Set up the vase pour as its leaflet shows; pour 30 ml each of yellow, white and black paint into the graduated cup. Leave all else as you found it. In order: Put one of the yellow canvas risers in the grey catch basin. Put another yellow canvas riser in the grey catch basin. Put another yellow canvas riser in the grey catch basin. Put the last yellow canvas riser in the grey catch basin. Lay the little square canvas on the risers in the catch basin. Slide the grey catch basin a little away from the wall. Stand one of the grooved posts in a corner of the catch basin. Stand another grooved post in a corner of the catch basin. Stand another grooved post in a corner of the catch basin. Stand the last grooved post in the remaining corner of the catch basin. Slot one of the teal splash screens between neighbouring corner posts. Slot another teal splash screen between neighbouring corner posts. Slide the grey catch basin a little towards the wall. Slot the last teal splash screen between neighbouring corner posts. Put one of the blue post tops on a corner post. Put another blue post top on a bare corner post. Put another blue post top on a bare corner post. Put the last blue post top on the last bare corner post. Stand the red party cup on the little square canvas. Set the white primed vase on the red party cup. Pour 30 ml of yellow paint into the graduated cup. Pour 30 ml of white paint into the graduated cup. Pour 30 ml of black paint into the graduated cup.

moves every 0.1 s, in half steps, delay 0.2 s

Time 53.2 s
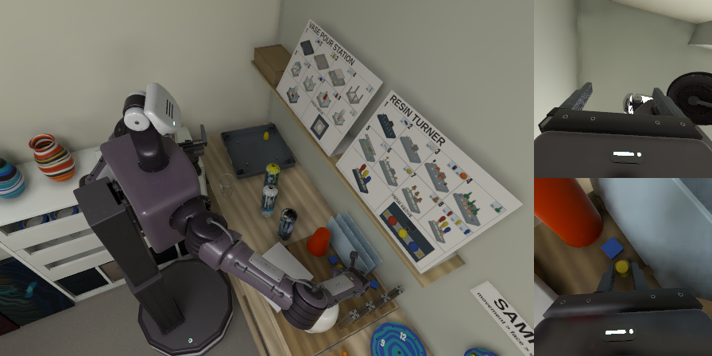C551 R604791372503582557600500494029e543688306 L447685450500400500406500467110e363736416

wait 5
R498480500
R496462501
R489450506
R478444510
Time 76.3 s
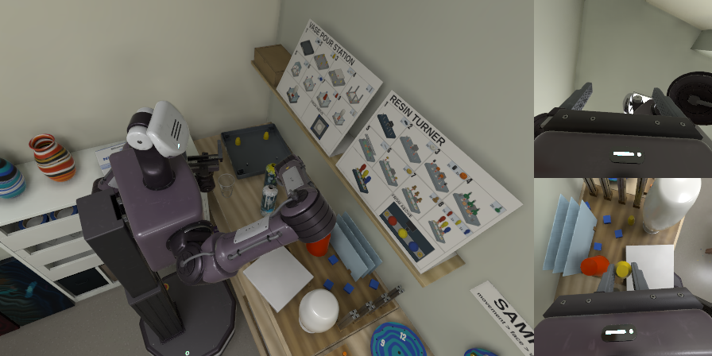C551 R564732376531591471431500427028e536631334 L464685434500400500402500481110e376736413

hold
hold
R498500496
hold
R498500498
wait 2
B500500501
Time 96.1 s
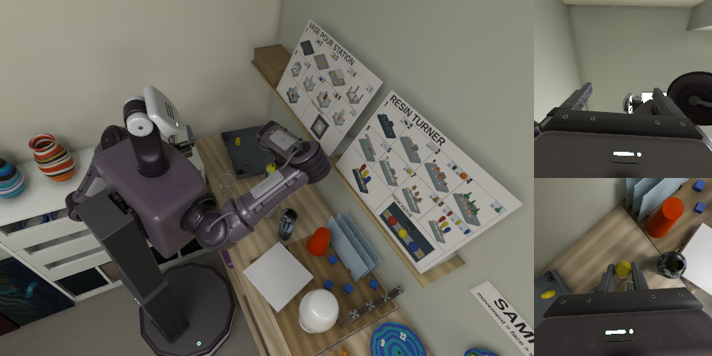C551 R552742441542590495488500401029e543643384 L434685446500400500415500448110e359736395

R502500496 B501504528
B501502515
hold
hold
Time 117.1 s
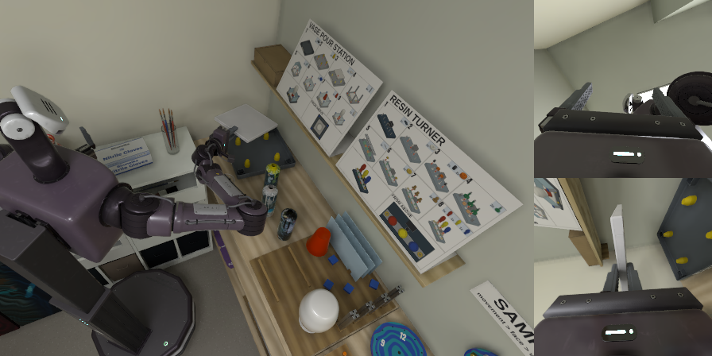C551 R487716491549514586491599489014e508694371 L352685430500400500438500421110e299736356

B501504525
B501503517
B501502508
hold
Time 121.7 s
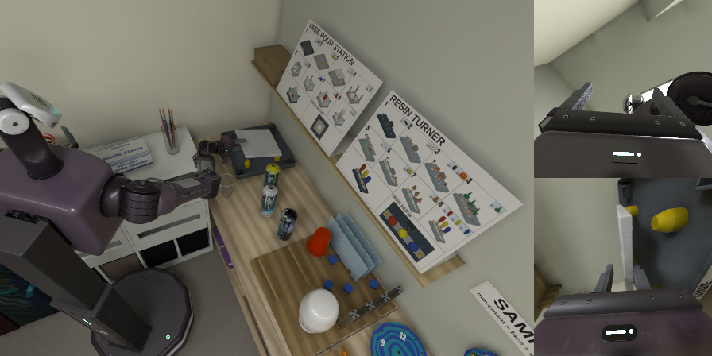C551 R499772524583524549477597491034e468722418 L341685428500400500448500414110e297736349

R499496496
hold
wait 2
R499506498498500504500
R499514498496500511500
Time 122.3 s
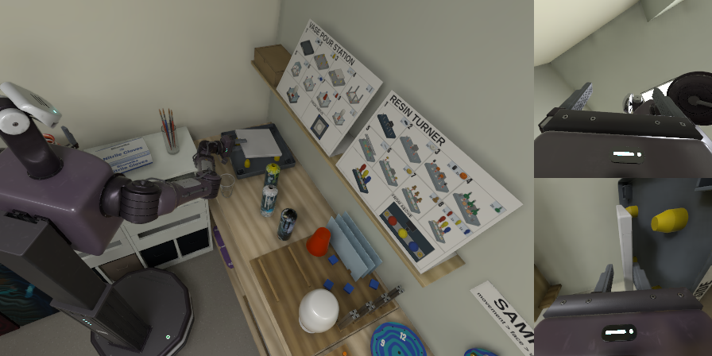C551 R499771524583524549477597491034e468722418 L341685428500400500448500414110e297736349

R497520497495500512500
R496524495496500511500
R497526497496500511500
R497524497497500508500
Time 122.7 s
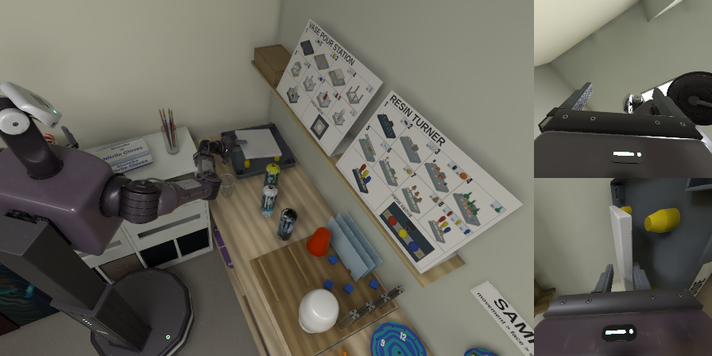C551 R499775524582531549471595488034e468723417 L341685428500400500448500414110e297736349

R497518497498500507500
R499512498500500506500
R499510498498500504500
R497510497498500504500
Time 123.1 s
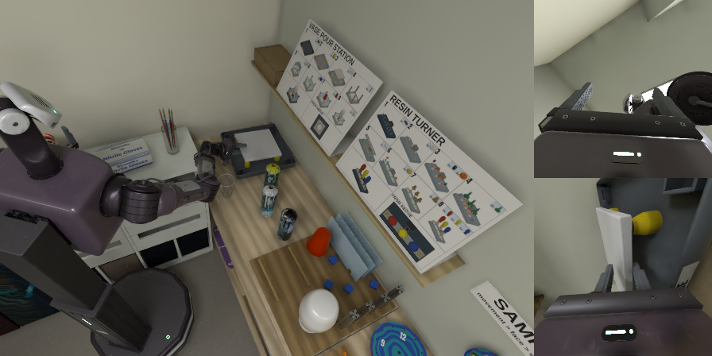C551 R499780524580537548465593486034e466725416 L341685428500400500448500414110e297736349

R489500491
R481492487
R476486484
R474486483
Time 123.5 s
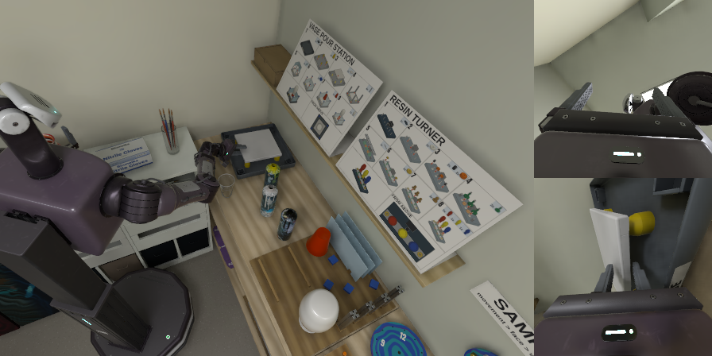C551 R498782523578540547462591486034e466726416 L341685428500400500448500414110e297736349

R481488484e515494495
R485490489
R491492492
hold
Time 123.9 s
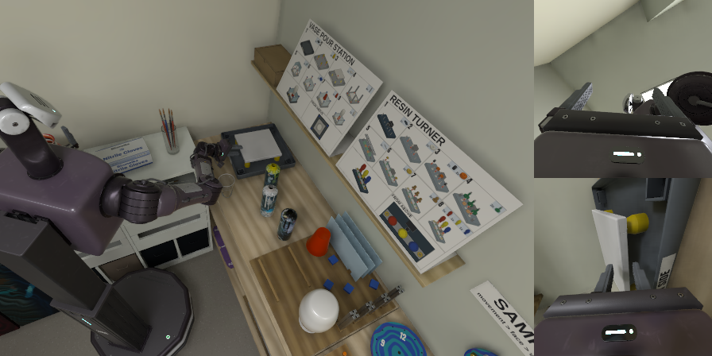C551 R493780520578540547462591486034e469725414 L341685428500400500448500414110e297736349

hold
hold
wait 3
R487486498499494496500
R477476498498486491492
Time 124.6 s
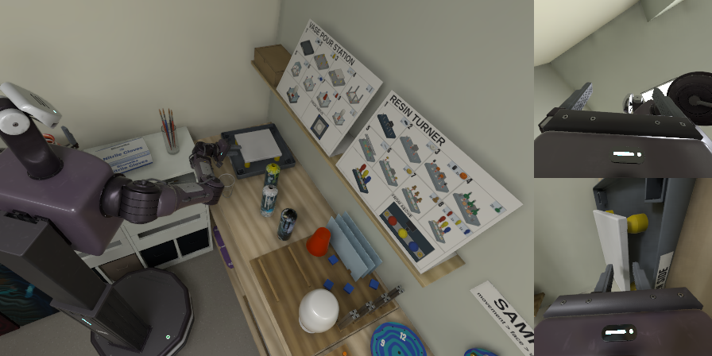C551 R492779520578540547462591486034e470725413 L341685428500400500448500414110e297736349

R475486511494474484500
R476502524493460477500
R481504521488452474500
R485494510482452473500
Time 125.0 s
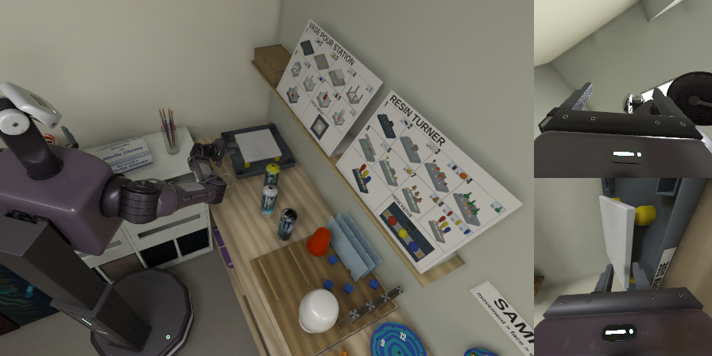C551 R487777522574535558473594478034e473723413 L341685428500400500448500414110e297736349

R490478495476454476500
R494468481472454477500
R498458470468456478500
R500452463466460479500
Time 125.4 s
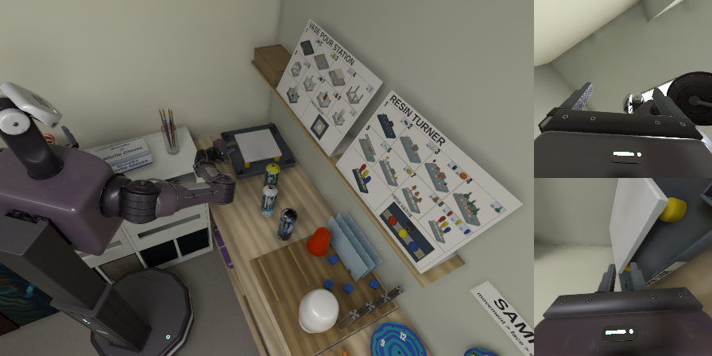C551 R485775523556532576503591459026e482717409 L341685428500400500448500414110e297736349

R503452461462462480500
R504458459457462481500
R506470458456466483500e529450467
R509486458453472485500
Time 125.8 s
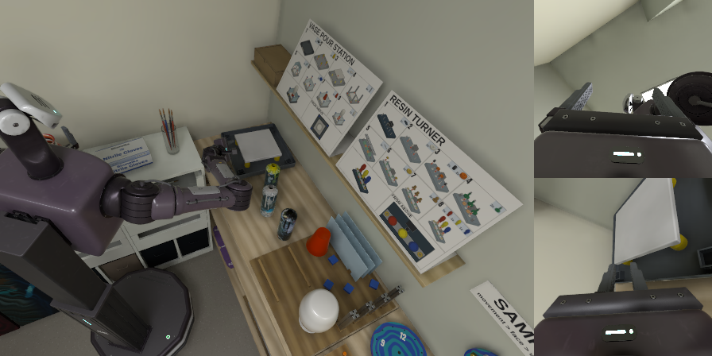C551 R485765515538547580533574441026e497705396 L341685428500400500448500414110e297736349

R513506460448480489500
R516524460445488492500
R514530467449494493500
R512528474457498493500
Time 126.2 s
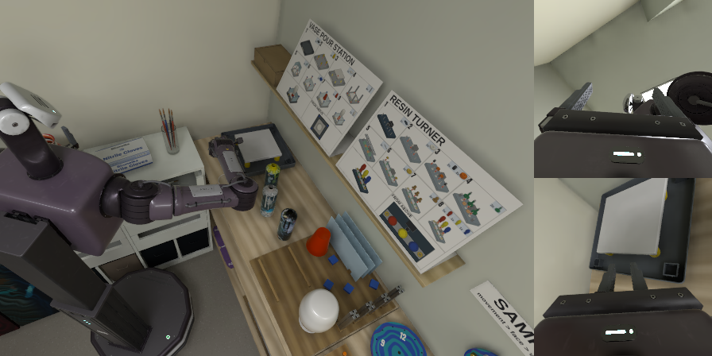C551 R488765506529571564552545427026e501697392 L341685428500400500448500414110e297736349

R509522479469498495500
R503512485479500497500
R501506489489500499500
hold
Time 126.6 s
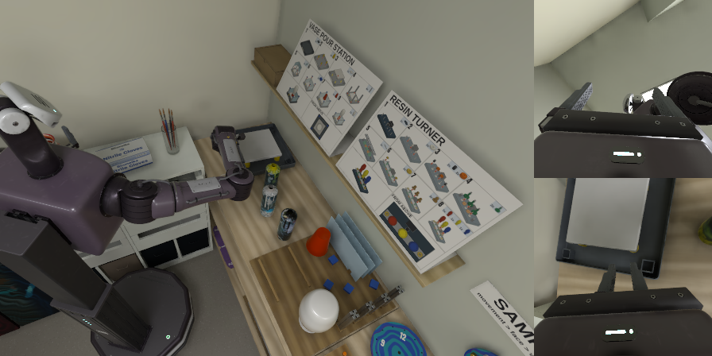C551 R491771500531585543556520420026e497696401 L341685428500400500448500414110e297736349

hold
hold
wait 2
R497498500
hold
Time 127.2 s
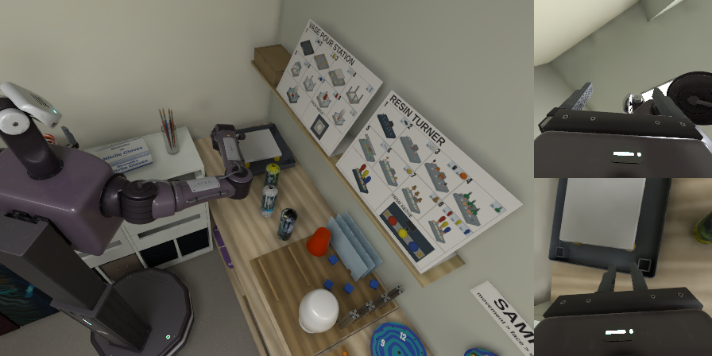C551 R491771500531586540556518419026e496696403 L341685428500400500448500414110e297736349

R497498500
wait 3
B502497505
B507488519
B514478537
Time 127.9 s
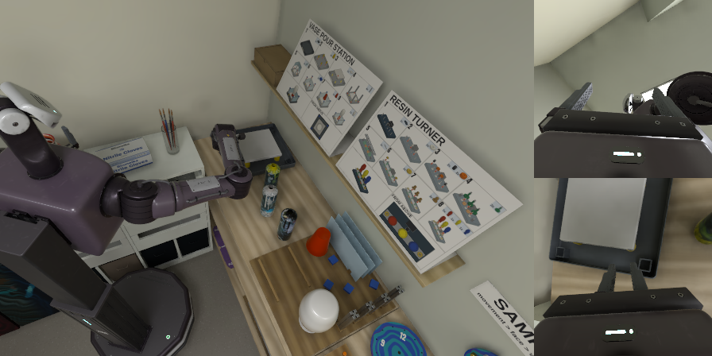C551 R491772500531586540556518419026e496696403 L341685428500400500448500414110e297736349

B520470550
B522467554
B520470549
B514478535
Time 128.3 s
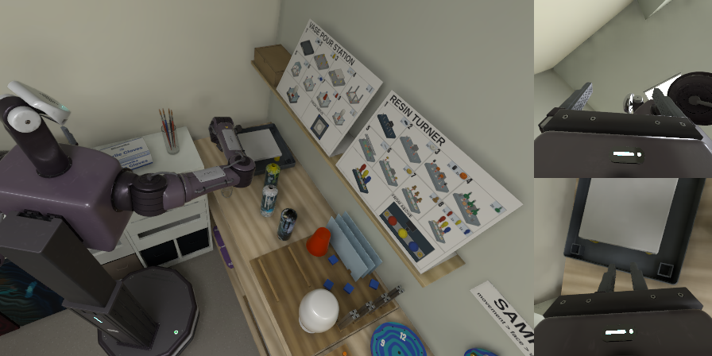C551 R485771514527586543564518425026e500697419 L343685428500400500457500410110e308736345

B507490517
hold
R491490491
hold
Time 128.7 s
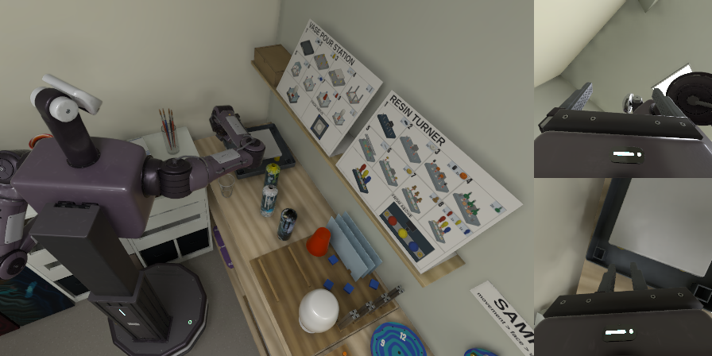C551 R480772532521587545572518432026e505696437 L349685430500400500467500406110e322736342

hold
hold
hold
hold
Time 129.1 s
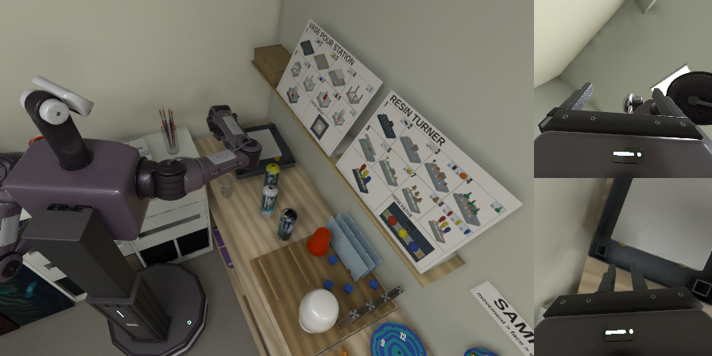C551 R478771530522586546571518432026e504696437 L346685428500400500467500406110e321736342

hold
hold
R497500495496490497500
R500506491490476499500
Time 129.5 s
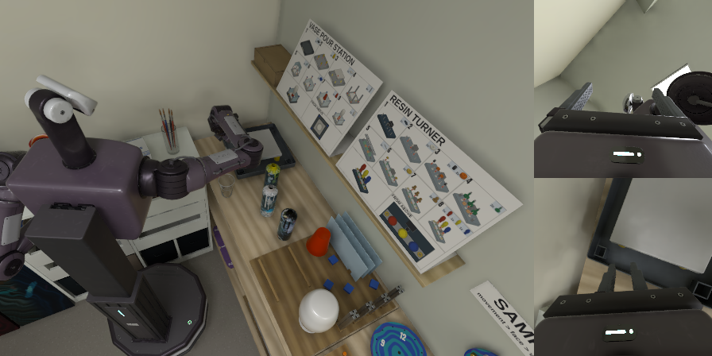C551 R479772530521586546571518432026e504696437 L347685429500400500467500406110e321736342

R500508488486462499500
R500510484484452495500
R498512480484448495500
R498512480485446497500
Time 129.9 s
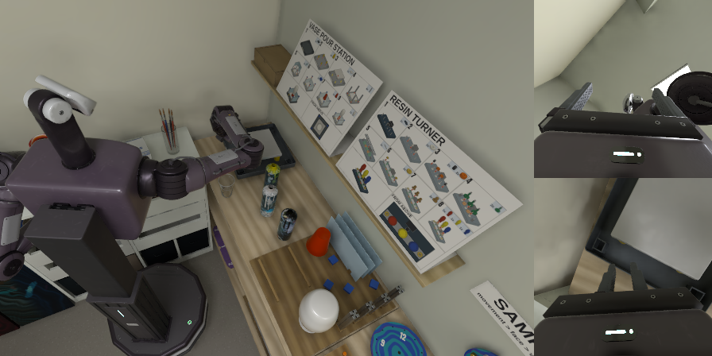C551 R479773529515589543582513445026e505696436 L347685429500400500467500406110e321736342

R499510482486448499500
R498510483487450501500
R497510481488448500500
R498510480489446501500
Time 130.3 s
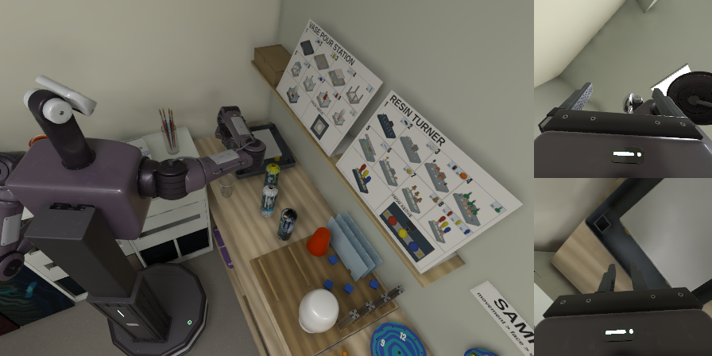C551 R479776525501594535598506480026e507694434 L347685429500400500467500406110e321736342

R499508482492450502500
R499506485495458503500
R498504488496468502500
R498502492498480501500
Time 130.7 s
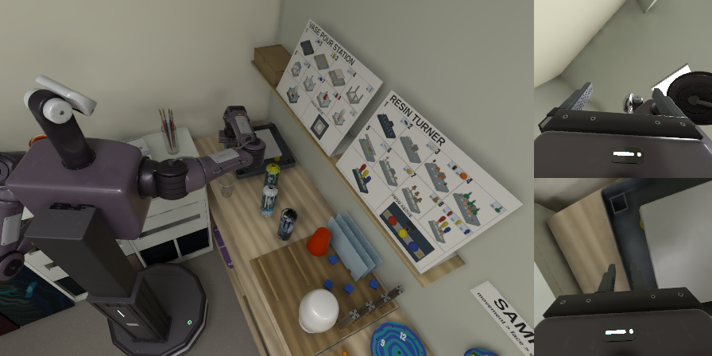C551 R479778522488596526598507519026e507693435 L347685429500400500467500406110e321736342

R497500495500490500500
R498500496500498500500
hold
R499498498
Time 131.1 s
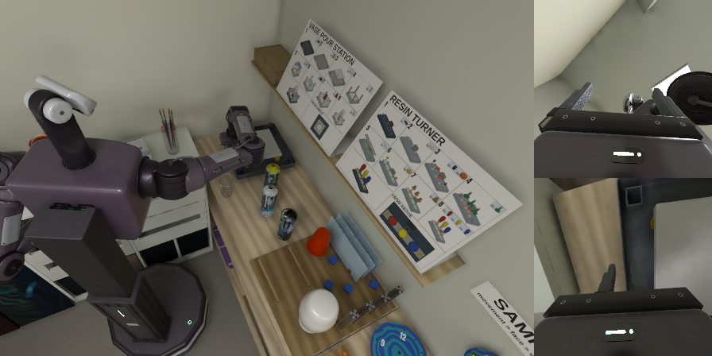C551 R479779520483596522593508536026e506693436 L347685429500400500467500406110e321736342

hold
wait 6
R499512498
R499528498
R498534496
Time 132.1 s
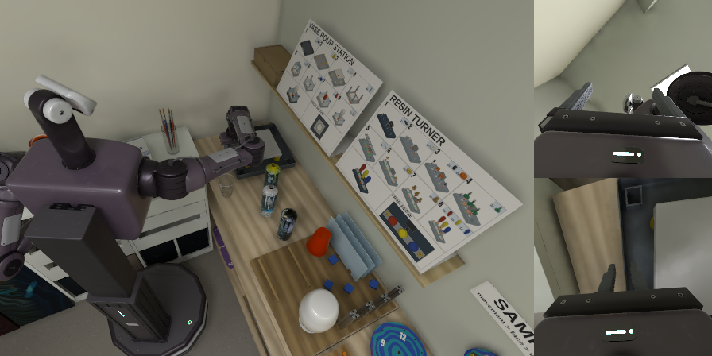C551 R479780520483596522593509535026e506693436 L347685429500400500467500406110e321736342

R499530498
R499526498
R498520496500498500500
R496510497
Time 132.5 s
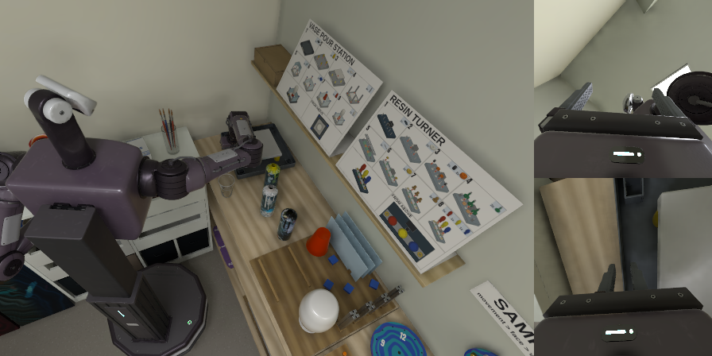C551 R479787520483596521593509535026e505695437 L347685429500400500467500406110e321736342

hold
hold
R499498498500500500474
hold
hold
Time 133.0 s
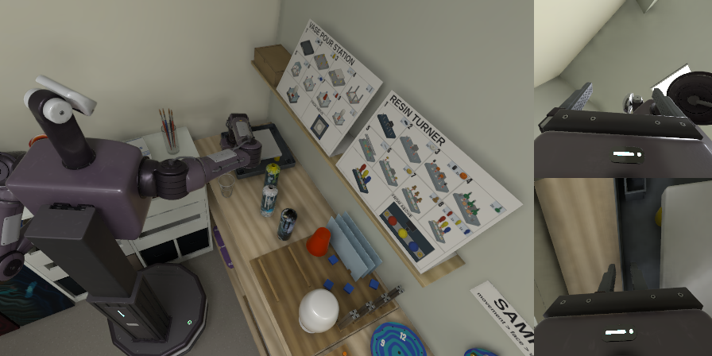C551 R479790520483596521593509536026e504697437 L347685429500400500467500406110e321736342

hold
hold
hold
hold
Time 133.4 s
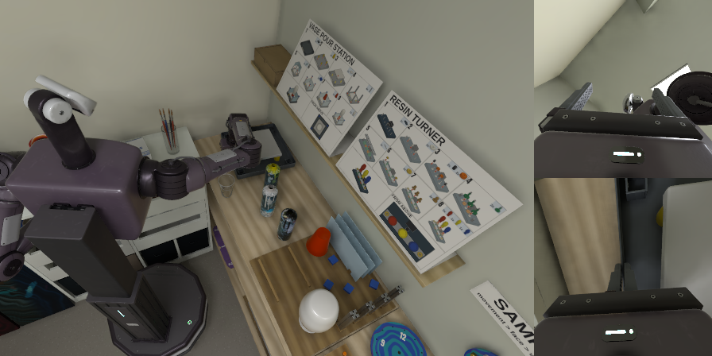C551 R479790520483596521593509536004e504697437 L347685429500400500467500406110e321736342

hold
R493496495498502501500
R484496493
R474496489499502503500
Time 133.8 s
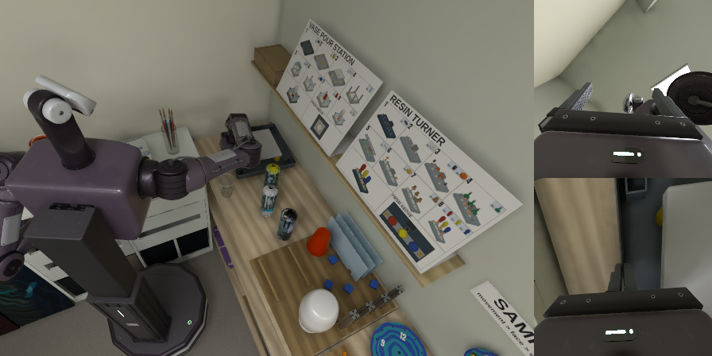C551 R479790520484596521593508536004e504697437 L347685429500400500467500406110e321736342

R468496488497504504500
R467496486
R468496488498502505500
R471496489498502505500
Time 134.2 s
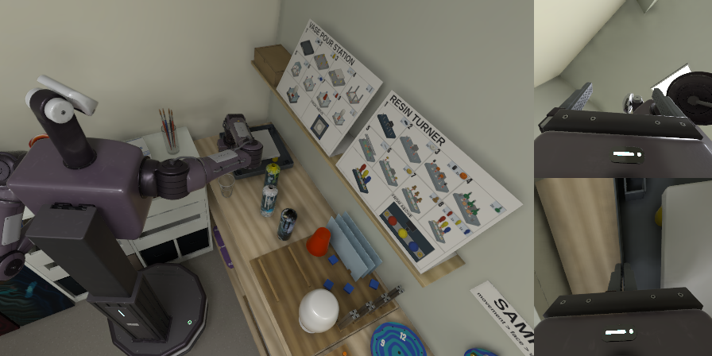C551 R475790519485596522594506534004e504697436 L348685429500400500467500406110e321736342

R472496490498502505500
R469496490497504504500
R469498490
R469498490
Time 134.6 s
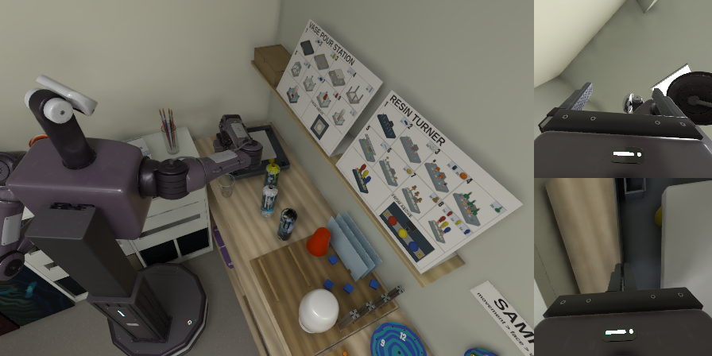C551 R471790518486596522594507533004e504697436 L348685429500400500467500406110e321736342

R470496487498502505500
R468496488
R471496489497504504500
R469498490
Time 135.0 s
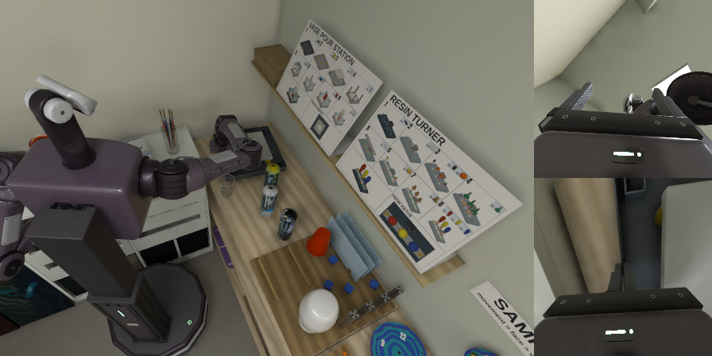C551 R466790516486596522595507531004e504698436 L347685429500400500467500406110e321736342

R471498489498504505500
R470498487
R468498488
R469498490499504503500
